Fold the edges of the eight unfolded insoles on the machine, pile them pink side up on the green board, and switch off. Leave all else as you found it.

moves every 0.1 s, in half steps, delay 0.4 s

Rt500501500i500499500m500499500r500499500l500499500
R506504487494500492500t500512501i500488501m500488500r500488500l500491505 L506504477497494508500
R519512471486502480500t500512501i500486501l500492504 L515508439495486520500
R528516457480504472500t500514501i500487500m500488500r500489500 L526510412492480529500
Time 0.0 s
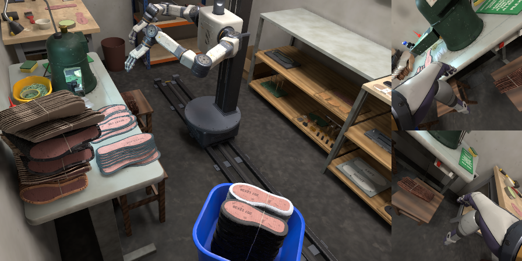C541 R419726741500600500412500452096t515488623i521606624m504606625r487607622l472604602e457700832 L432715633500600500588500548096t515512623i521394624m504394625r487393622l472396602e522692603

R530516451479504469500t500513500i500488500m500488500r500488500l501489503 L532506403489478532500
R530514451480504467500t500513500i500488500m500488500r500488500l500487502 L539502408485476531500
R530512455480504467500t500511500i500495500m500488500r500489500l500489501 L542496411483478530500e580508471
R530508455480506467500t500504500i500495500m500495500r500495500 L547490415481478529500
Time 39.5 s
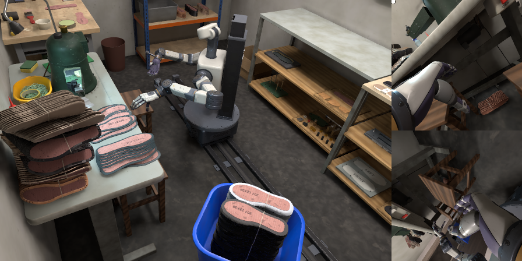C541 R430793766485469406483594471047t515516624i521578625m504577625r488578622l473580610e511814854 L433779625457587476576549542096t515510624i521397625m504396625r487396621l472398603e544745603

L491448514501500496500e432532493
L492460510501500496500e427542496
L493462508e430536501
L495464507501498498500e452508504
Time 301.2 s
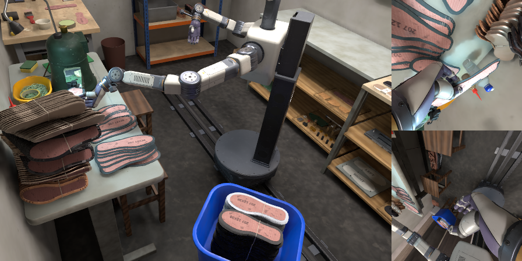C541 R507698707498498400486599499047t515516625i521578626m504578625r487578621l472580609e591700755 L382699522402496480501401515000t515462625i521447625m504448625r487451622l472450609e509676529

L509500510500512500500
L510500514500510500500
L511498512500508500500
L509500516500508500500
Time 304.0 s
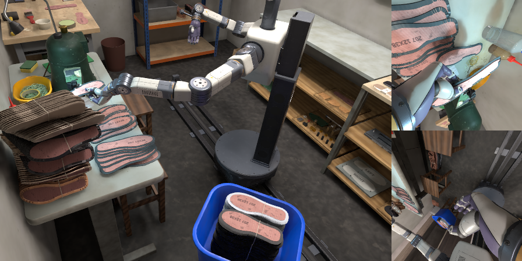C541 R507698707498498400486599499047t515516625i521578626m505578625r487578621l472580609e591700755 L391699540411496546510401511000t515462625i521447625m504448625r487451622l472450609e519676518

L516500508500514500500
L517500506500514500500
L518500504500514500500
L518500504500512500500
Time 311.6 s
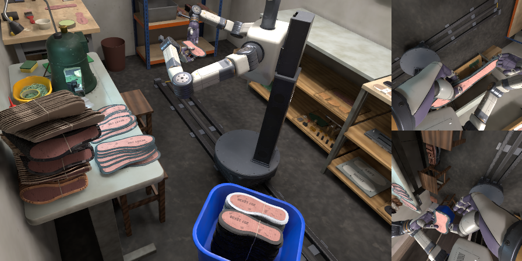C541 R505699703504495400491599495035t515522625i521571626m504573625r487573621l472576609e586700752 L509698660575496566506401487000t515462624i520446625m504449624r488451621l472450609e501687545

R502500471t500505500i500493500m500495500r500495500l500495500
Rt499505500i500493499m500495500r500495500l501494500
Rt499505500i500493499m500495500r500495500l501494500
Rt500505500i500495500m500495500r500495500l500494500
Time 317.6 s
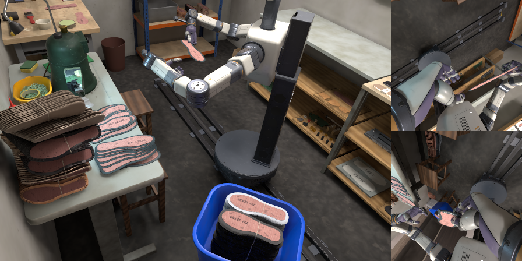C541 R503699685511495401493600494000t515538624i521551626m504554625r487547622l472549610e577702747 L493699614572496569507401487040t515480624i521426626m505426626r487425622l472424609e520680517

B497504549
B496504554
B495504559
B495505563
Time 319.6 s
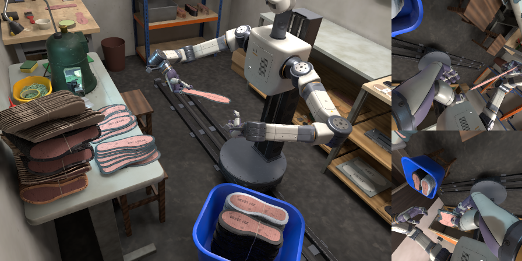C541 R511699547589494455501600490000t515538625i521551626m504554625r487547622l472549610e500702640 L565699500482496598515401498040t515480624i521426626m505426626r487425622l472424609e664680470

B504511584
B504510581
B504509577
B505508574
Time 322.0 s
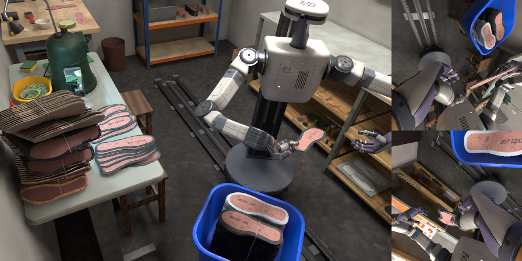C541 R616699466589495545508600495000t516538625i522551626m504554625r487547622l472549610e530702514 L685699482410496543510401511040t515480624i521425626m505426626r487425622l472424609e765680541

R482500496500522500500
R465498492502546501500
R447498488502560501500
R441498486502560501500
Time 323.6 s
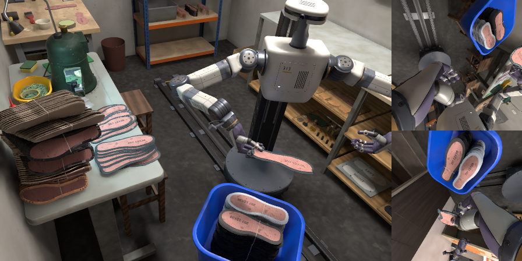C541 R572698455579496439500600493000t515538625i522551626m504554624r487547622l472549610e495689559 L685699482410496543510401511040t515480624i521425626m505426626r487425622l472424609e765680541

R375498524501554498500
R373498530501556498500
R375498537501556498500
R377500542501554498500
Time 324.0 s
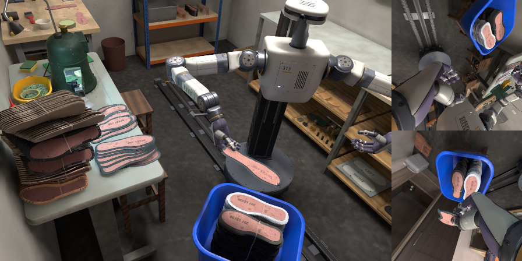C541 R545698455549497413498600495000t515538625i522551626m504554624r487547622l472549610e490671574 L685699482410496543510401511040t515480624i521425626m505426626r487425622l472424609e765680541

R377500548501554498500
R378498553501554498500
R385498557501552498500
R385498562501552498500
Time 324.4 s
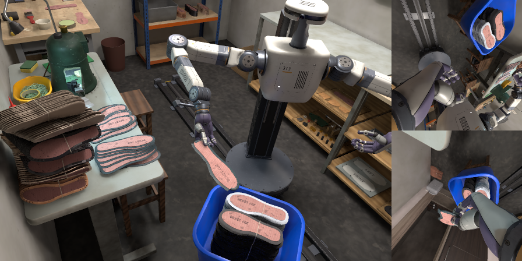C541 R519698461514497401497600497000t515538625i522551626m504554624r487547622l472549610e492652585 L685699482410496543510401511040t515480624i521425626m505426626r487425622l472424609e765680541

R392498568501552498500
R394498573501552498500
R398500579499554497500
R401500582499554497500
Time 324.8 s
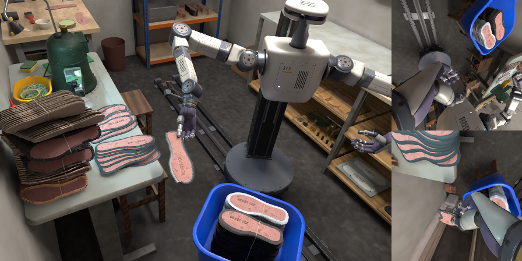C541 R497698471482498402497600498000t515538625i522551626m504554624r487547622l472549610e494647592 L685699482410496543510401511040t515480624i521426626m505426626r487425622l472424609e765680541

R408498587501554498500
R413498592501554498500
R420498597500554500500
R422500602498556499500
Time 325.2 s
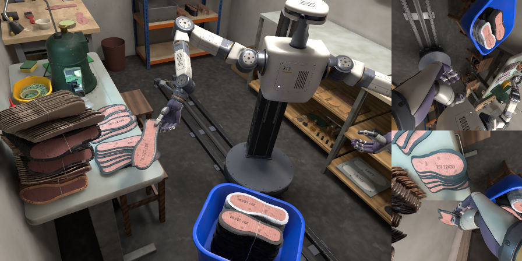C541 R474698486449498414498600499000t515538625i522551626m504554624r487547622l472549610e497643600 L685699482410496543510401511040t515480624i521425626m505426626r487425622l472424609e765680541

R429500607498556499500
R437498609499558497500
R446498612499558497500
R451498606500556500500
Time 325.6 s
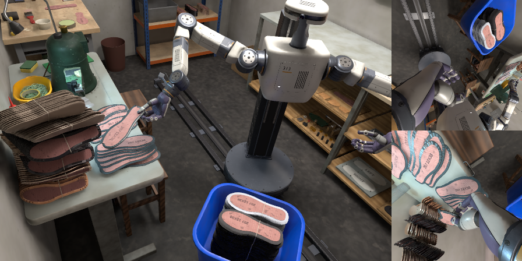C541 R455697505421499439499600500000t515538625i522551626m504554624r487547622l472549610e499641606 L685699482410496543510401511040t515480624i521425626m505426626r487425622l472424609e765680541

R444498582500550500500
R429500545500538500500
R410502496498522499500
R401502463
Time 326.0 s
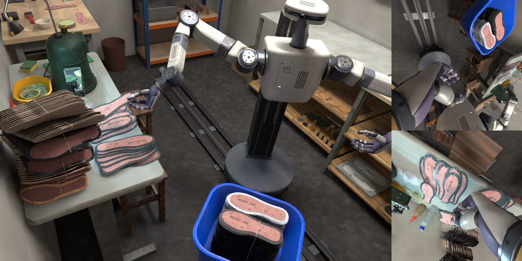C541 R440697531402500478500600499000t515538625i522551626m504554624r487547622l472549610e502638610 L685699482410496543510401511040t515480624i521426626m505426626r487425622l472424609e765680541

R428500462500502500500
hold
hold
hold
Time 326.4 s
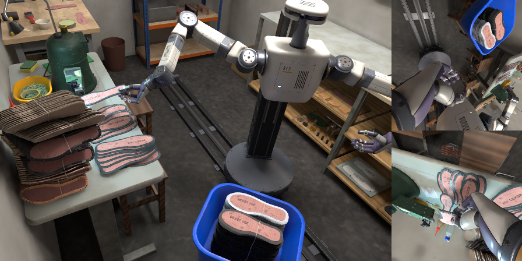C541 R428697540400500500500600499000t515538625i522551626m504554624r487547622l472549610e500641606 L685699482410496543510401511040t515480624i521426626m505426626r487425622l472424609e765680541

hold
R498502499
hold
hold
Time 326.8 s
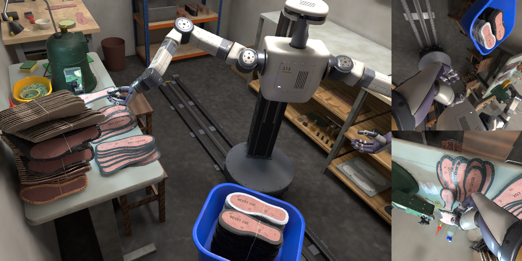C541 R419697535400500501500600499000t515538625i522551626m504554624r487547622l472549610e497645601 L685699482410496543510401511040t515480624i521425626m505426626r487425622l472424609e765680541

hold
hold
hold
hold
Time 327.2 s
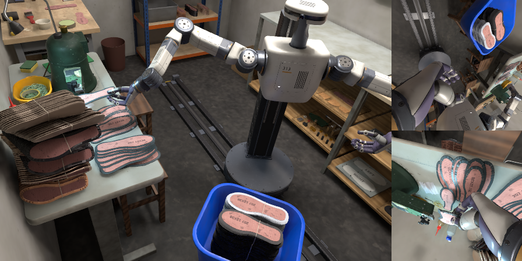C541 R418697535400500501500600499000t515538625i522551626m504554624r487547622l472549610e497645601 L685699482410496543510401511040t515480624i521426626m505426626r487425622l472424609e765680541

hold
R474502495497502503500
R450502491495504509500
R436506488494504511500
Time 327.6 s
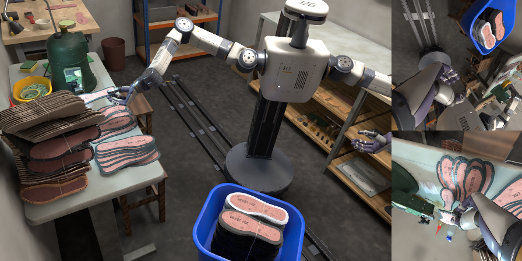C541 R418697535400500501500600499000t515538625i522551626m504554624r487547622l472549610e497645601 L685699482410496543510401511040t515480624i521426626m505426626r487425622l472424609e765680541

R434506488494504511500
R436504488494504511500
R438502489494504513500
R438504489494504511500
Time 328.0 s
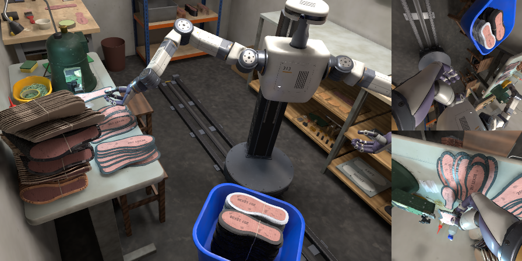C541 R412697534400496503496600496000t515538625i522551626m504554624r487547622l472549610e495648597 L685699482410496543510401511040t515480624i521425626m505426626r487425622l472424609e765680541

R436504488494502511500
R435504486495502507500
R438502485
R438500483499500502500
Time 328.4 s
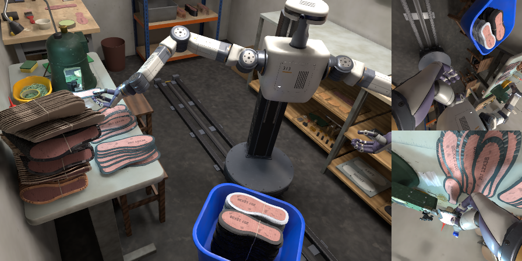C541 R399698532401489506489599493000t515538625i522551626m504554624r487547622l472549610e492655591 L685699482410496543510401511040t515480624i521426626m505426626r487425622l472424609e765680541

R440498483499500502500
R450500487
R462500489
R467500491
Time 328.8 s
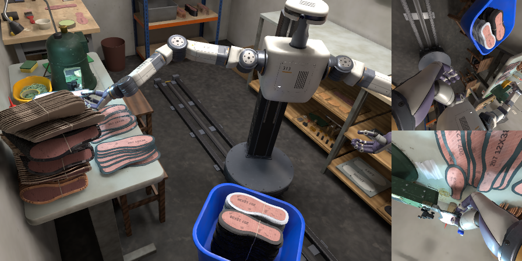C541 R387698529401486508485598490000t515538625i522551626m504554624r487547622l472549610e490664582 L685699482410496543510401511040t515480624i521425626m505426626r487425622l472424609e765680541

R471500492
R481502506500496500500
R494500517500492500500
R501500522
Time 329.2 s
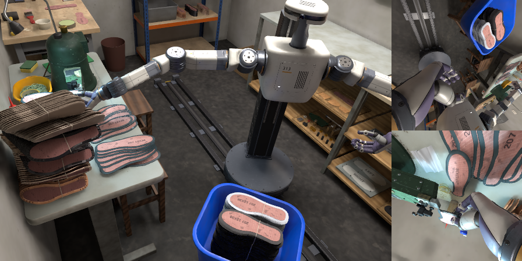C541 R378698527401485508484598490000t515538625i522551626m504554624r487547622l472549610e490671574 L685699482410496543510401511040t515480624i521426626m505426626r487425622l472424609e765680541

R502502513500494500500
R500506506500496500500
R500504506500496500500
R500502511500494500500
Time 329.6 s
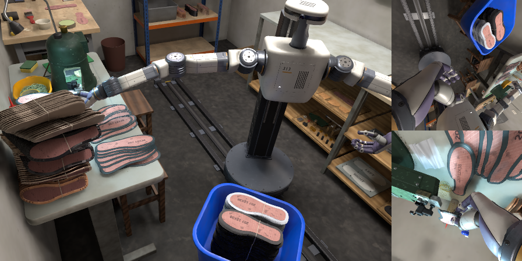C541 R374699528401485506485598490000t515538625i522551626m504554624r487547622l472549610e491673570 L685699482410496543510401511040t515480624i521425626m505426626r487425622l472424609e765680541

R499500515500494500500
hold
hold
R501500498
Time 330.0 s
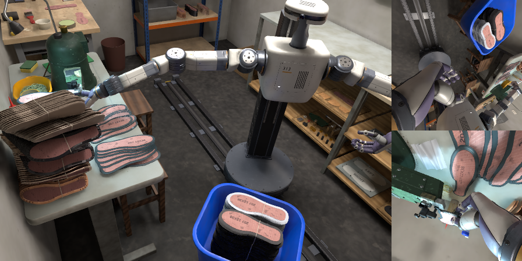C541 R374699530401485503485598489000t515538625i522551626m504554624r487547622l472549610e490671574 L685699482410496543510401511040t515480624i521426626m505426626r487425622l472424609e765680541

Rt504513495m500497499
hold
hold
hold
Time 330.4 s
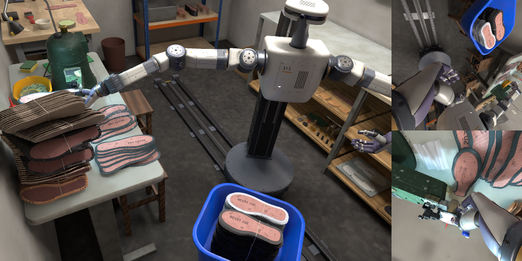C541 R374699531401485500485598489000t515538625i521551626m504554624r487547622l472549610e490669577 L685699482410496543510401511040t515480624i521426626m505426626r487425622l472424609e765680541

hold
hold
hold
hold
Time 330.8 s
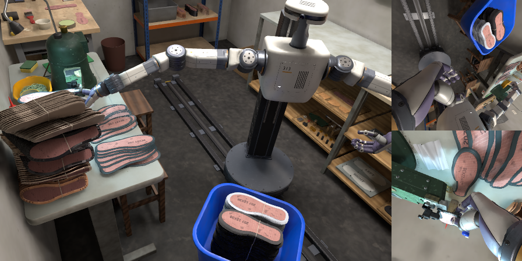C541 R374699531401485500485598489000t515537624i521551626m504554625r487547622l472549610e490669577 L685699482410496543510401511040t515480624i521426626m505426626r487425622l472424609e765680541

hold
hold
hold
hold
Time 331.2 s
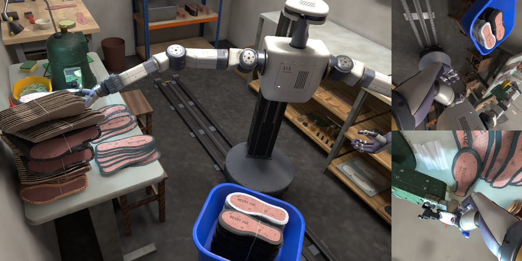C541 R374699531401485500485598489000t515537624i521551626m504554625r487547622l472549610e490669577 L685699482410496543510401511040t515480624i521426626m505426626r487425622l472424609e765680541

hold
hold
hold
hold
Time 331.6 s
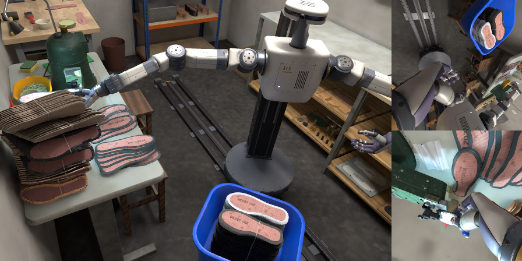C541 R374699531401485500485598489000t515537624i521551626m504554625r487547622l472549610e490669577 L685699482410496543510401511040t515480624i521426626m505426626r487425622l472424609e765680541

hold
hold
hold
hold
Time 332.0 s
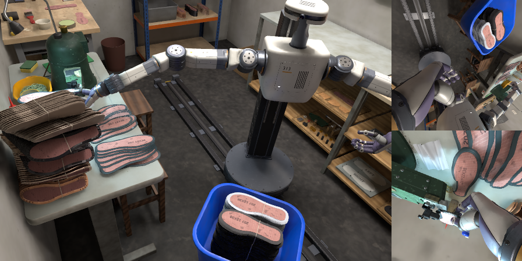C541 R374699531401485500485598489000t515537624i521551626m504554625r487547622l472549610e490669577 L685699482410496543510401511040t515480624i521425626m505426626r487425622l472424609e765680541

hold
hold
hold
hold
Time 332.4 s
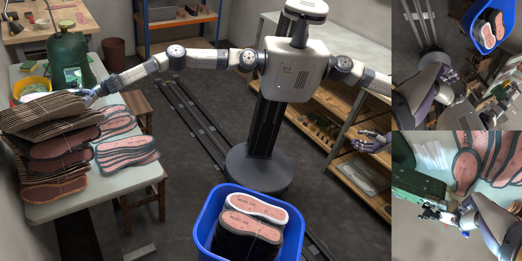C541 R374699531401485500485598489000t515537624i521551626m504554625r487547622l472549610e490669577 L685699482410496543510401511040t515480624i521426626m505426626r487425622l472424609e765680541

hold
hold
hold
R501502503501498503500
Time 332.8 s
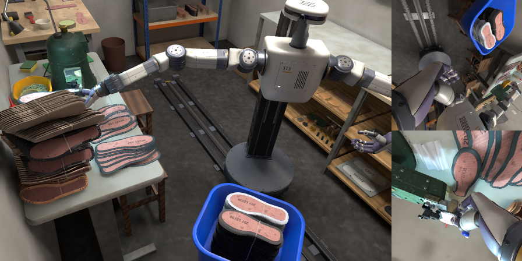C541 R374699531401485500485598489000t515537624i521551626m504554625r487547622l472549610e490669577 L685699482410496543510401511040t515480624i521425626m505426626r487425622l472424609e765680541

R501504504501496503500
R501504509501494503500
R500502511500492500500
R502500513500492500500
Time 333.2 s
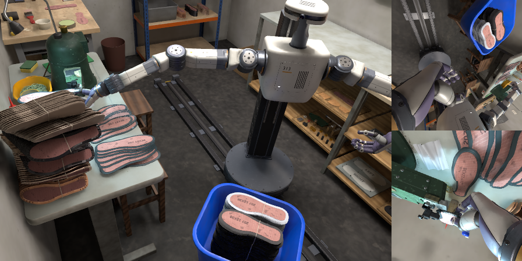C541 R374699531401485500485598489000t515537624i521551626m504554625r487547622l472549610e490669577 L685699482410496543510401511040t515480624i521425626m505426626r487425622l472424609e765680541

R501500515500492500500
R504500514500494500500
R507502511
R507500505500500500500
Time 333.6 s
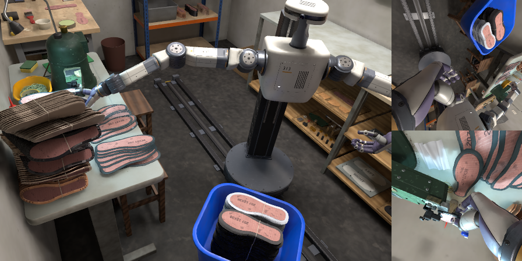C541 R374700533401484496484598489000t515537625i521550626m504554625r487547622l472549610e490665580 L685699482410496543510401511040t515480624i521426626m505426626r487425622l472424609e765680541

R508502501500504500500
R509498499500506500500
R513502498500506500500
R515498501
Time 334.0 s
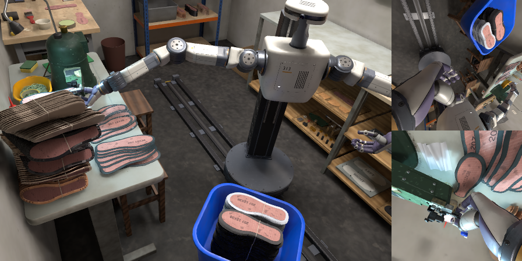C541 R375700535402484492485598489000t515537625i521550626m504553624r487547622l472549610e490662583 L685699482410496543510401511040t515480624i521426626m505426626r487425622l472424609e765680541

R518502502
R519500507500502500500
R519502507500504500500
R513500505500514500500
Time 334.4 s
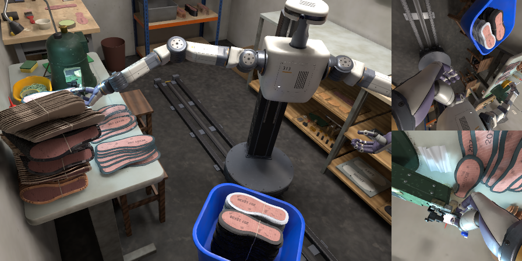C541 R377700535401484496484598489000t515537625i521550626m504553624r487547622l472549610e491661584 L685699482410496543510401511040t515480624i521426626m505426626r487425622l472424609e765680541

R508500501500524500500
R506502496500532500500
R506502496500534500500
R510502495498532499500
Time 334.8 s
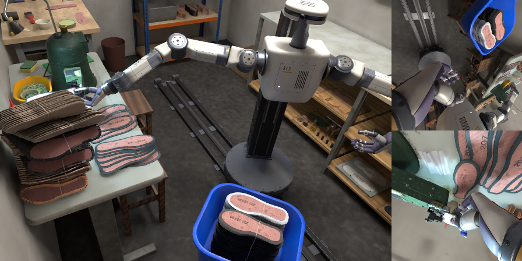C541 R380700536401484497484598489000t516537625i521550626m504553624r487547622l472549610e491658586 L685699482410496543510401511040t515480624i521426626m505426626r487425622l472424609e765680541

R512502496500528500500
R518502498500522500500
R520500498499514502500
R524500504500500500500
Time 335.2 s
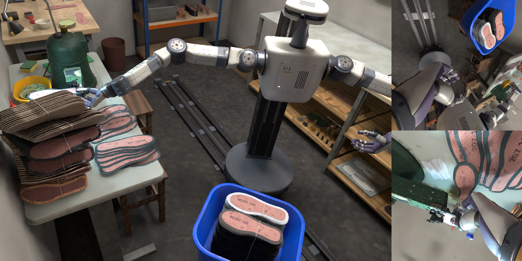C541 R382700536403484518483598493000t516537625i521550626m504554625r487547622l472549610e490667579 L685699482410496543510401511040t515480624i521426626m505426626r487425622l472424609e765680541

R528498512500486500500
R530500517500482500500
R529500519500482500500
R526502516500484500500
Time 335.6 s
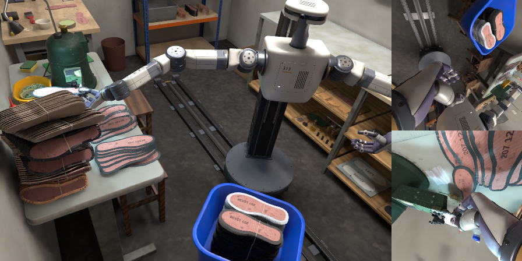C541 R385700536406484531482598495000t516537625i521550626m504553625r487547622l472549610e490668577 L685699482410496543510401511040t515480624i521426626m505426626r487425622l472424609e765680541

R526500516500486500500t502514496i499492497
R528502518500484500500
R526500522500482500500
R526502524501480498500
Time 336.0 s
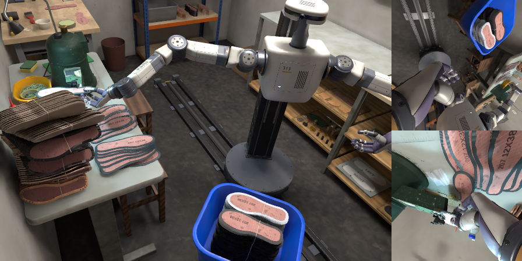C541 R390700539404484521482598493000t516537624i521551626m504553625r487547622l472549610e491659585 L685699482410496543510401511040t515480624i521426626m505426626r487425622l472424609e765680541

R524498523500480500500
R524502521500482500500
R523500519500486500500
R524504515501490498500
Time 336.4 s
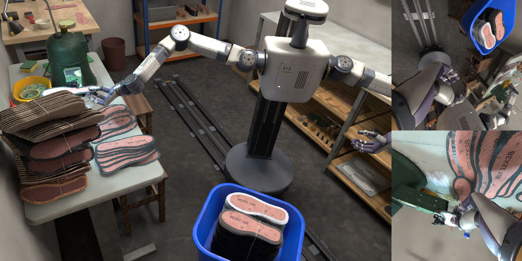C541 R395700542402484509483598492000t516537625i522551626m504554625r487547622l472549610e493649593 L685699482410496543510401511040t515480624i521426626m505426626r487425622l472424609e765680541

R523500512500494500500
R523502506500496500500
R521500505
R522500499500502500500
